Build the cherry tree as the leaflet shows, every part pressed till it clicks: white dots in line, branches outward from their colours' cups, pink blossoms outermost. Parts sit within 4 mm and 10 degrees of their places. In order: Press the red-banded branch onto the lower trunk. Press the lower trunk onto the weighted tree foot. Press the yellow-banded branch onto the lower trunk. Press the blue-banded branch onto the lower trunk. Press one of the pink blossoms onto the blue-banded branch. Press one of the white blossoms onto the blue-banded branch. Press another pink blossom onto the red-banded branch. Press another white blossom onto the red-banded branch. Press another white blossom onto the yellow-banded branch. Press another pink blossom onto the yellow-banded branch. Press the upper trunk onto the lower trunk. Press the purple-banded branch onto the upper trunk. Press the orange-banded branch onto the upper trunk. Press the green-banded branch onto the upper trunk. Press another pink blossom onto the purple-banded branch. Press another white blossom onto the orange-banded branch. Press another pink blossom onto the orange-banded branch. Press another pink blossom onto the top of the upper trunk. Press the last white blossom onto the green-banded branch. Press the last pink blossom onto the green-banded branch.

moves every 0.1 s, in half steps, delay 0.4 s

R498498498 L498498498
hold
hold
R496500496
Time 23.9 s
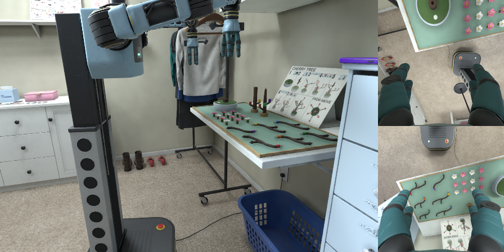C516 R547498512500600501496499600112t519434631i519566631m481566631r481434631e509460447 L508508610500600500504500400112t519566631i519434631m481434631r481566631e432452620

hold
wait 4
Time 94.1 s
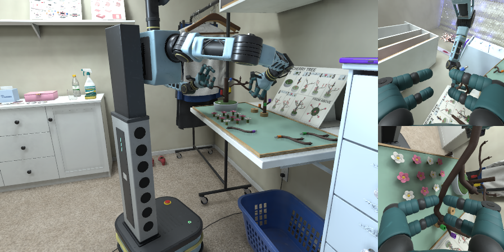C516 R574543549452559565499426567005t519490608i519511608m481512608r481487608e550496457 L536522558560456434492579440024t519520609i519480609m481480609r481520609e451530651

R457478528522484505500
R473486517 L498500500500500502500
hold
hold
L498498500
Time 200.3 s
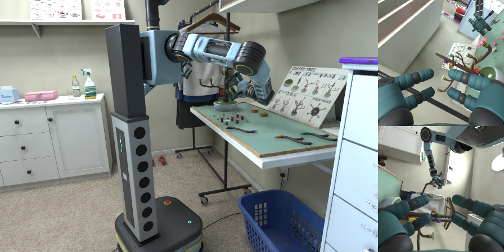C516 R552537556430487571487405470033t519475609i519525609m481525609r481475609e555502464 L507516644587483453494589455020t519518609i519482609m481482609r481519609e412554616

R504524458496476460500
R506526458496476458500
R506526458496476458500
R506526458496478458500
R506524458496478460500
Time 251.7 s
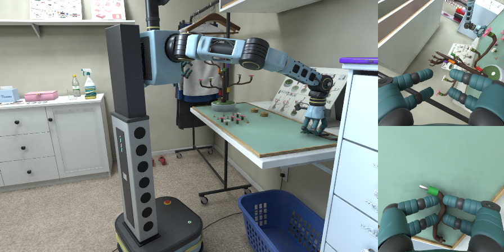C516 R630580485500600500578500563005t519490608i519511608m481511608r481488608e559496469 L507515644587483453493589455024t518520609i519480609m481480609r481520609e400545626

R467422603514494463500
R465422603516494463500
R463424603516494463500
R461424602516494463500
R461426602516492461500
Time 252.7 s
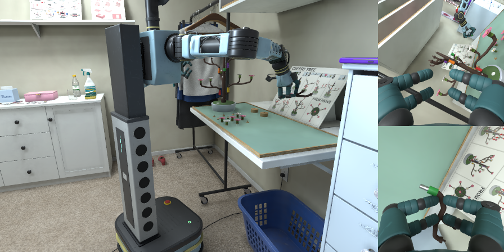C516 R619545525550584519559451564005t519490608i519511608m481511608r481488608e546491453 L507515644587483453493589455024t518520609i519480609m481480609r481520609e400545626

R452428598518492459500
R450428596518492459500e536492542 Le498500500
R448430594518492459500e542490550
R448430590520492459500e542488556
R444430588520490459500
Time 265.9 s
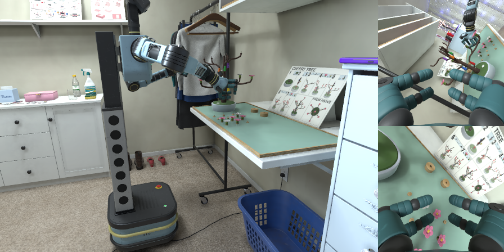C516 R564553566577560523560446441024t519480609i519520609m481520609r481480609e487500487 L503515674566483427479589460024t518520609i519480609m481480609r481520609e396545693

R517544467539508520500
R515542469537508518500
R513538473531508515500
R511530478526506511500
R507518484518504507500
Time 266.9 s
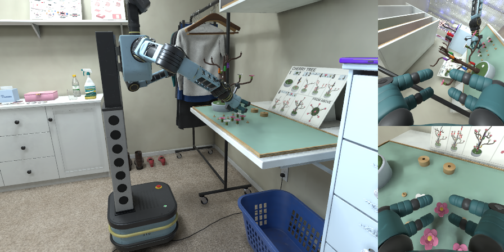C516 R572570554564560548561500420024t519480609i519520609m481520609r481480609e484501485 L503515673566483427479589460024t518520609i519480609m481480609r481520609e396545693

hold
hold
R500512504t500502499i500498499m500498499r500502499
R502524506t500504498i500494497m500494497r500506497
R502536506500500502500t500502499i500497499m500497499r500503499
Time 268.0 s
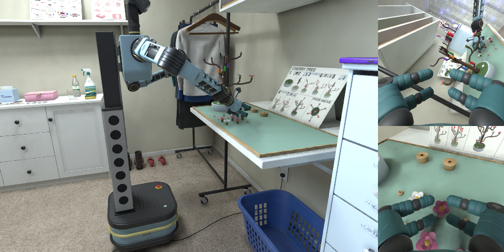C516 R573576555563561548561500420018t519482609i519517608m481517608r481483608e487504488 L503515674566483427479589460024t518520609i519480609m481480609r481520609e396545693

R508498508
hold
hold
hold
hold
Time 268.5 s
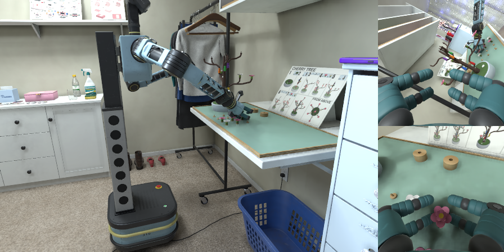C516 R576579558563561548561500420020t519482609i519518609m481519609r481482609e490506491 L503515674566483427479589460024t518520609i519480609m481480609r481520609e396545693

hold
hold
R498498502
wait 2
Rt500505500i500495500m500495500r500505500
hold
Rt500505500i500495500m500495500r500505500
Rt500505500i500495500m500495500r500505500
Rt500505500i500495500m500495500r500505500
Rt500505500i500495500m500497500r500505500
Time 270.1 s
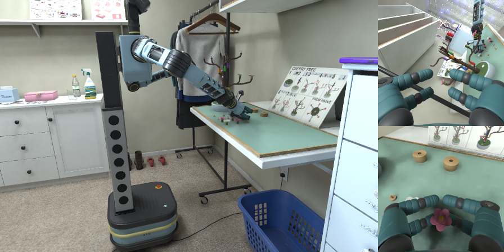C516 R577579558563561548560500420002t519491609i519509609m481513610r481488610e491506491 L503515674566483427479589460024t518520609i519480609m481480609r481520609e396545693

Ri500498498m500495498r500505498
R498484500
R498458500i500500499m500496498r500503498
R504428510500502498500
R513406527500504500500
R522394545
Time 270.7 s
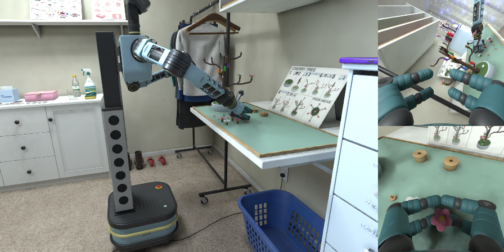C516 R577578558563561548560500420000t519493608i519507608m481512610r481489610e491506491 L503515674566483427479589460024t518520609i519480609m481480609r481520609e396545693

R530390557502504502500t500502499i500497498m500494496r500506496
R531390563502504502500t500504498i500494496m500491494r500509494
R533390568502506502500e539482530
R533392568t500500499i500499499m500496497r500505497e544476536
R533392570500506502500t500499500i500500501m500497498r500503498
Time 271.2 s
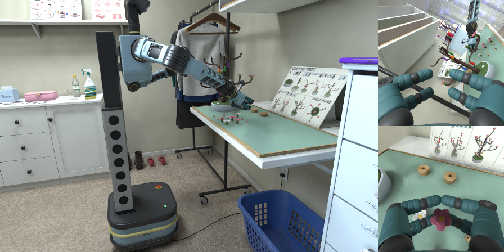C516 R580559564564561547559501419000t519493608i519507608m481512610r481489610e492500490 L503515674566483427479589460024t518520609i519480609m481480609r481520609e396545693

R531394569t500498500i500501500
R527394571500506502500
R525394573t500501500
R521394577500506500500t500503499i500497498m500494496r500506496
R516398581500508500500t500504498i500494496m500491494r500509494
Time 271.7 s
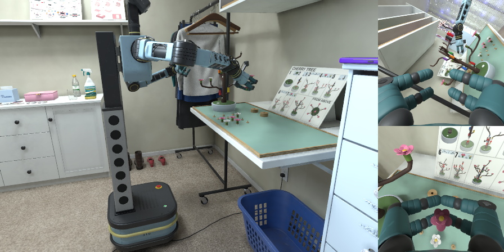C516 R587539578565562545556502417000t519493608i519507608m481512609r481489609e501495498 L503515674566483427479589460024t518520609i519480609m481480609r481520609e396546693

R510400585500508500500
R506402586500508500500t500501500i500499500m500495498r500504498e538456582
R500404588500508498500t500499501i500501501m500497499r500503499
R496406592500510498500m500497498r500503498
R492412596500510496500
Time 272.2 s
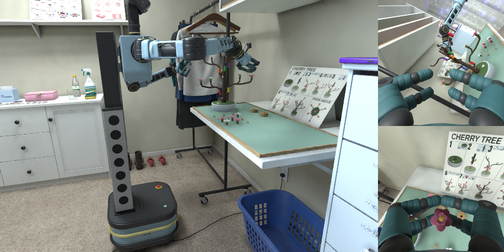C516 R592517594566563542552503415000t519494608i519506607m481512609r481489609e511489512 L503515674566483427479589460024t518520609i519480609m481480609r481520609e396546693

R490418602500512496500
R487424606500512496500t500502498i500497498m500494496r500506496e509452615
R485438607498512496500t500504497i500494496m500491494r500509494e499454618
R485458607498512496500t500504497
R488484592498510496500t500501500i500499499m500495497r500504497
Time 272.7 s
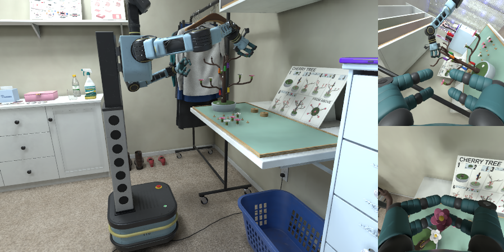C516 R593497614568563538547502412000t519493609i519507608m481512610r481489610e517480532 L503515674566483427479589460024t518520609i519480609m481480609r481520609e396546693

R493512564500508496500t500499500i500501500m500497498r500503498
R497522532
R500518510
Rt500501499i500498499m500495497r500505497
Rt500503498i500495497m500492495r500508495
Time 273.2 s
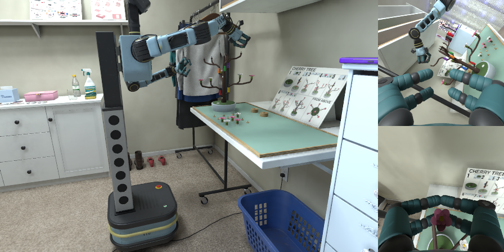C516 R590487637572562531539500408000t519494608i519506607m481512609r481489609e516473556 L503515674566483427479589460024t518520609i519480609m481480609r481520609e396545693

Rt500504498i500494496m500491494r500509494
Rt500502499i500497498m500493496r500507496
R498500496t500500501i500501501m500497498r500503498
hold
hold
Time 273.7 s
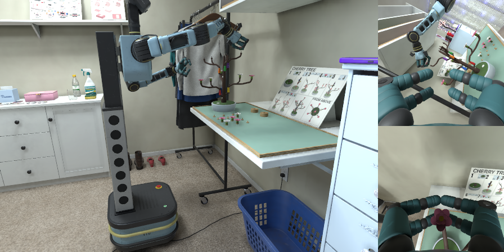C516 R590490640573561530538500407000t519494607i519506607m481512609r481489609e516474557 L503515674566483427479589460024t518520609i519480609m481480609r481520609e396545693

hold
R496502492i500499499m500496497
R497508488t500502498i500496497m500493496r500507496
R497512488t500504497i500494495m500491494r500509494
R498512492t500502498i500496497m500493495r500507495
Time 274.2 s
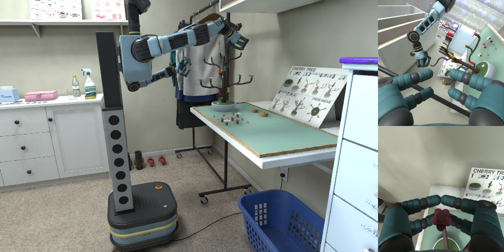C516 R590490640573561530538500407000t519493609i519507608m481512610r481489610e516474557 L503515674566483427479589460024t518520609i519480609m481480609r481520609e396545693

R498510496t500499500i500501500m500497498r500503498
R498510496
hold
hold
Rt500502499i500497498m500494496r500506496
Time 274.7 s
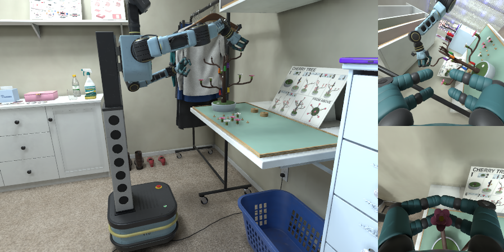C516 R590492638573561530538500407000t519494608i519506607m481512609r481489609e516475555 L503515674566483427479589460024t518520609i519480609m481480609r481520609e396545693

Rt500504497i500494496m500491494r500509494
hold
Rt500502499i500497499m500493496r500507496
Rt500499501i500501501m500497498r500503498
hold
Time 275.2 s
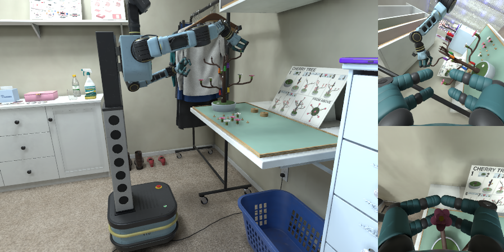C516 R590493638573561530538500407000t519493608i519506607m481512609r481489609e516476555 L503515674566483427479589460024t518520609i519480609m481480609r481520609e396545693

R498498494i500501500m500497498
hold
Rt500502498i500497498m500494496r500506496
Rt500504497i500494496m500491494r500509494
hold
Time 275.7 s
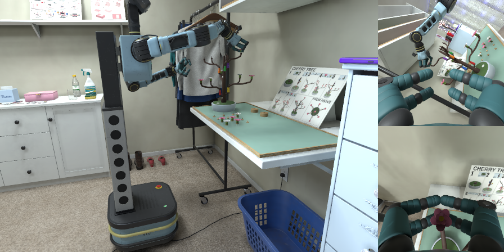C516 R590493638573561530538500407000t519493608i519507608m481512609r481489610e516476554 L503515674566483427479589460024t518520609i519480609m481480609r481520609e396545693

Rt500501500i500499500m500496498r500505497
R498500496t500499500i500501500m500497498r500504497
R498502496t500496501i500504501m500500499r500501498
R492504494t500492501i500508501m500503499r500497499
R482506489500502498500t500492502i500509502m500504500r500496500
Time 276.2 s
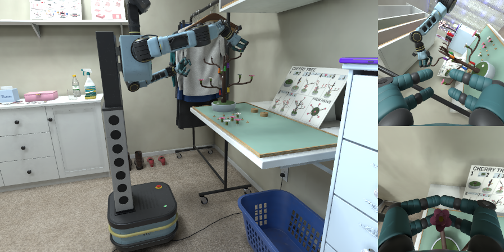C516 R590493638573561530538500407000t519494607i519506607m481511609r481489609e516476554 L503515674566483427479589460024t518520609i519480609m481480609r481520609e396545693

R473506487t500494501m500504500r500496500
R467506485
R473508487m500501500e501498478
R484512491
R492516498
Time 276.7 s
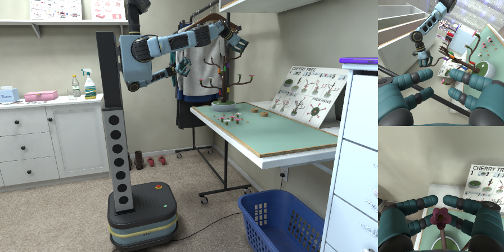C516 R588494637574560530537500407013t519485609i519514609m481515609r481485609e517476552 L503515674566483427479589460024t518520609i519480609m481480609r481520609e396545693

R498520498r500501500
R498522498
hold
R498510498
R498496498
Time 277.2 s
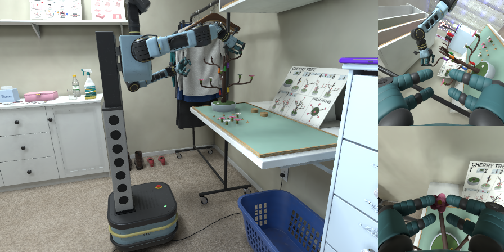C516 R585496636575560530537500407016t519484609i519516609m481516609r481484609e517477549 L503515674566483427479589460024t518520609i519480609m481480609r481520609e396545693

R504488500
R516486505
R526486507
R526490507
R520490505
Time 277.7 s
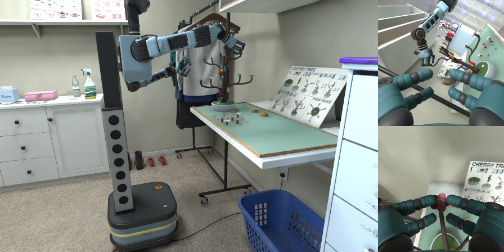C516 R585496636574560529537500407016t519484609i519516609m481516609r481484609e517477549 L503515674566483427479589460024t518520609i519480609m481480609r481520609e396545693

R510484502
R502484500
R498488498
Rr500500499
hold
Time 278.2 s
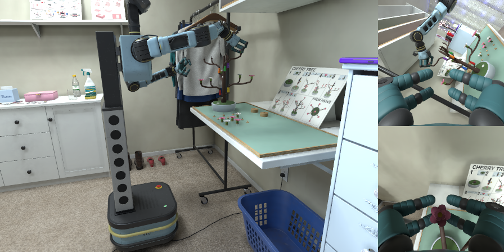C516 R590494638574561529537500407016t519484609i519516609m481516609r481484609e517476554 L503515674566483427479589460024t518520609i519480609m481480609r481520609e396545693

hold
Rm500499500
Rr500501498
hold
R496500496t500497500i500502500m500502499r500499498
R496508496r500499498
R494512496t500498500r500499498
R488510493r500499498
R480506489r500499500e501496484
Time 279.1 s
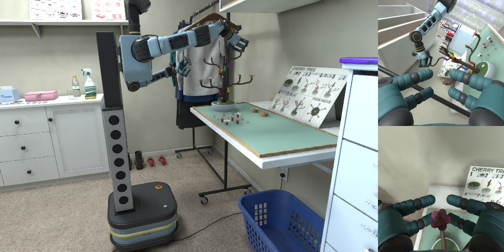C516 R590493638574560529537500407016t519484609i519516609m481516610r481483610e516476554 L503515674566483427479589460024t518520609i519480609m481480609r481520609e396545693

R471502485r500500501
R465488480
R467466477500498502500
R478462455500494504500
R493480424500486508500
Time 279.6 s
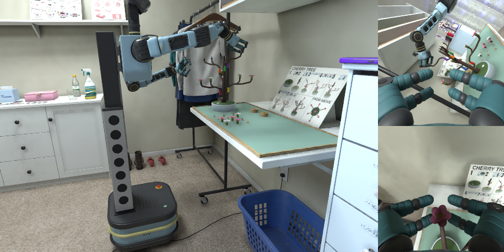C516 R588494637574560530537500407021t519481609i519518609m481518609r481481608e517476551 L503515674566483427479589460024t518520609i519480609m481480609r481520609e396545693

R509512396497482512500e498518402
R523540385497480512500e494528398
R529560387497480512500e490534405
R531574395498482510500
R524582403498482510500
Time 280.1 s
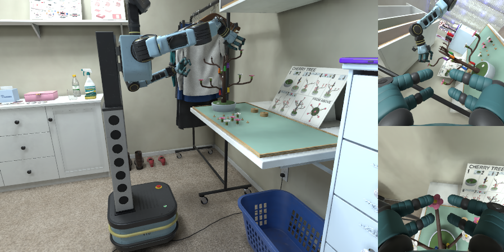C516 R584490626570563534543501410021t519481609i519518609m481518609r481482609e517476538 L503515674566483427479589460024t518520609i519480609m481480609r481520609e396545693

R518590409498484508500
R508594414498486506500
R498600418498486504500
R485602423498488504500
R473604429498488502500e463530436
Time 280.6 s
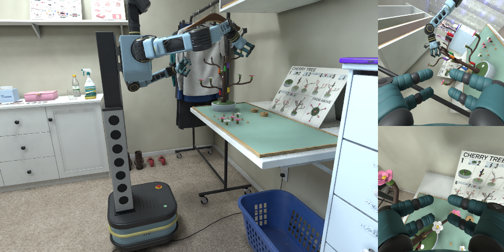C516 R589504606561568541554503416021t519481609i519518609m481518609r481482609e514484519 L503515674566483427479589460024t518520609i519480609m481480609r481520609e396545693

R465604434498490502500
R459604440498490500500
R456606444498492500500
R454608446498492500500
R452608448498492500500
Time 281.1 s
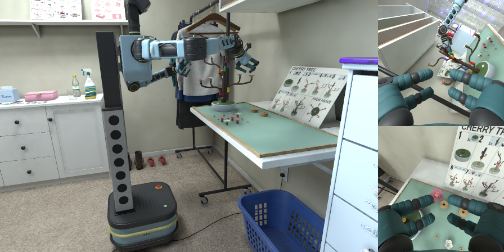C516 R588526589555569546562503421021t519481609i519518609m481518609r481482609e506493505 L503515674566483427479589460024t518520609i519480609m481480609r481520609e396546693

R448608450498492500500
R448604454498492500500
R450600456498492500500
R458586462498492500500
R465568468e484504489
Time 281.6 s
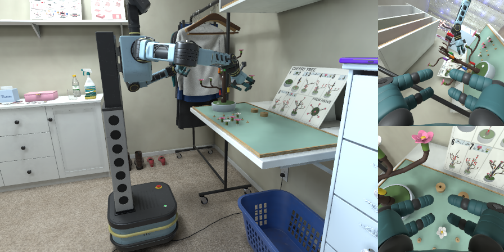C516 R578550577553570548566501425021t519481609i519518609m481518609r481482609e497499494 L503515674566483427479589460024t518520609i519480609m481480609r481520609e396546693

R477544481
R486522489
hold
hold
hold
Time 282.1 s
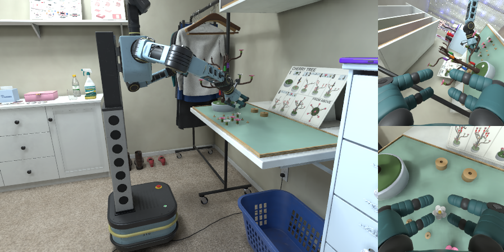C516 R569569569551570550570500429021t519481609i519518609m481518609r481482609e492501491 L503515674566483427479589460024t518520609i519480609m481480609r481520609e396545693

hold
hold
R498498502
R498498504
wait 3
R500512504
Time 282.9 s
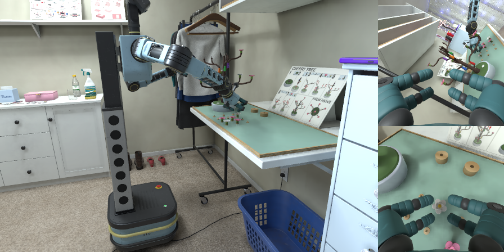C516 R568571568550571550570500429021t519481609i519518609m481518609r481482609e492501490 L503515674566483427479589460024t518520609i519480609m481480609r481520609e396545693

R502524506498498500500
R502536506
R502536506
R504532508
R508526510
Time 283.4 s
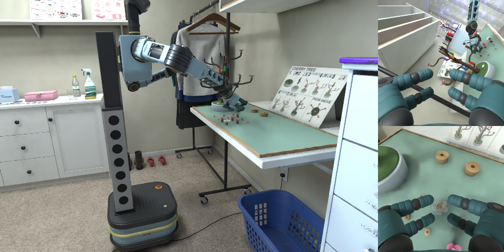C516 R569573569550571550570500429021t519481609i519518609m481518609r481482609e493502491 L503515674566483427479589460024t518520609i519480609m481480609r481520609e396545693

R515516517
R519506519
R513500517
hold
hold
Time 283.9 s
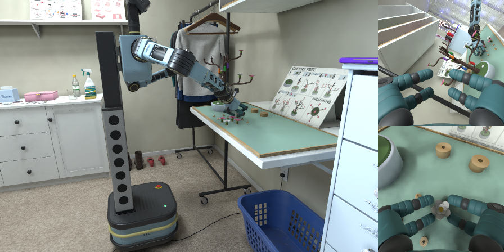C516 R570579571550571550571500429021t519481609i519518609m481518609r481482609e495505495 L503515674566483427479589460024t518520609i519480609m481480609r481520609e396545693

hold
Rt500505500i500495500m500495500r500505500
R500500500
Rt500505500i500495500r500505500
Rt500505500i500495500m500495500r500505500
Rt500505500i500495500m500495500r500505500
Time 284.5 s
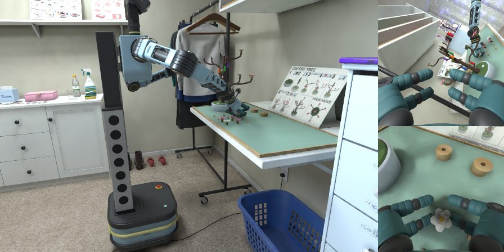C516 R572580573550571550571500429019t519482609i519518609m481518609r481482609e497506497 L503515674566483427479589460024t518520609i519480609m481480609r481520609e396545693

Rt500505500i500495500r500505500
Rt500505500i500495500m500501500r500499500
Rt500505500i500495500
Rt500500499i500499499m500497498r500503498
Rt500501498i500497497m500494497r500506497
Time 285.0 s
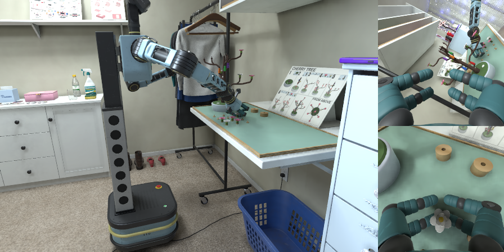C516 R572580573550571550571500429005t519490609i519511609m481512609r481488609e497506497 L503515674566483427479589460024t518520609i519480609m481480609r481520609e396545693

Rt500499499i500499498m500496498r500505498
Rt500501499i500498498m500495498r500505498
R498494500m500496498
R498472500t500500499i500500499m500497498r500503498
R500446502
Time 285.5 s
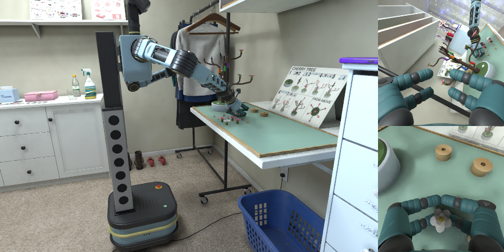C516 R572580573550571550571500429000t519493608i519507609m481512609r481489609e497506497 L503515674566483427479589460024t518520609i519480609m481480609r481520609e396545693

R510416510
R521396523500500502500t500501500i500498499m500495497r500504497
R531386533500500504500t500503499i500495497m500492495r500507495e521466513
R534382540500500506500t500504498i500494496m500491494r500509494
R534384544502500506500t500502499i500496498m500493496r500507496
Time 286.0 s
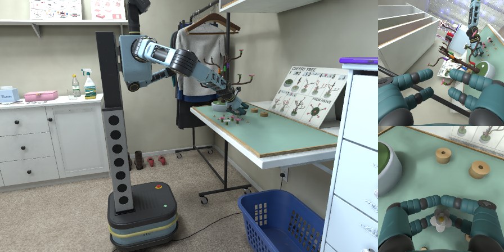C516 R573574573550571550571500429000t519493608i519507608m481512609r481489609e496504495 L503515674566483427479589460024t518520609i519480609m481480609r481520609e396545693

R534384546502500506500t500499500i500501500m500497498r500503498
R532384547
R530382549500500504500m500497498r500503498
R524382551500500504500e538462548
R518384555500500504500t500502499i500497498m500494496r500506496
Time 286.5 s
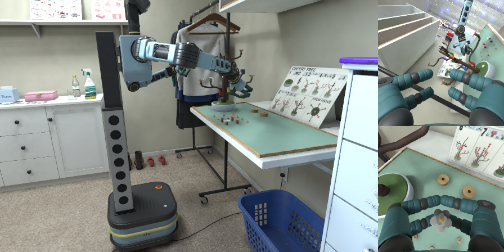C516 R580550581548572550570502429000t519494608i519506607m481512609r481489609e502497499 L503515674566483427479589460024t518520609i519480609m481480609r481520609e396545693

R507386558500500504500t500504498i500494496m500491494r500509494
R497386560
R483388563t500502499i500497498m500493496r500507496
R471394565t500499501i500501501m500497499r500503499
R455400566e514452543
